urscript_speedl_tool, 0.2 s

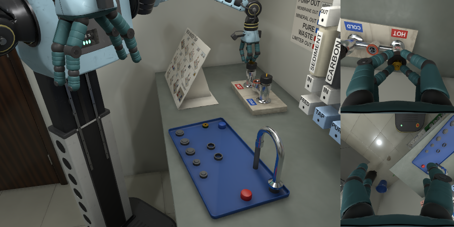R -127 142 410, 0 100 0, 61 0 79, 112, tips 19 -66 131, 19 66 131, -19 66 131, -19 -66 131. L 334 418 1156, 1 100 0, -23 1 97, 11, tips 19 14 131, 19 -14 131, -19 -14 131, -19 14 131. Base. Camera 586, -4 51 86, 100 7 0

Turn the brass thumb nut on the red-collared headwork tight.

speedl(in_tool([0.000, 0.000, 0.000, 0.00, 0.00, 0.00]), a=5) # right
rq_move(0) # right
set_thumb([0.000, 0.000, 0.000]) # right
set_index([0.000, 0.000, 0.000]) # right
set_middle([0.000, 0.000, 0.000]) # right
set_ring([0.000, 0.000, 0.000]) # right
speedl(in_tool([-0.007, 0.036, 0.000, -0.01, 0.00, 1.92]), a=5) # left
rq_move(228) # left
set_thumb([0.000, 0.000, 0.000]) # left
set_index([0.000, 0.000, 0.000]) # left
set_middle([0.000, 0.000, 0.000]) # left
set_ring([0.000, 0.000, 0.000]) # left
set_base([0.000, 0.000, 0.00])
